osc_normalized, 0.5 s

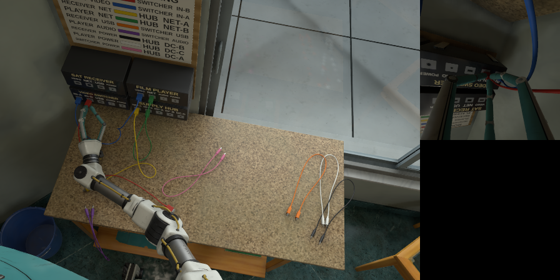R 708 341 174, 95 30 8, -31 93 19, 7, tips 0 -15 200, 7 2 200, -7 3 200. Base. Camera 25 -122 1419, 45 -3 -89, 11 -99 8

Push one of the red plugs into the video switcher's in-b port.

[0.033, -0.042, 0.020, 0.000, 0.000, 0.000, 1.00, 0.000, 0.000, 0.000, 0.063, 0.027, 0.021, -0.064, 0.028, 0.021, 0.000, 0.000, 0.000]
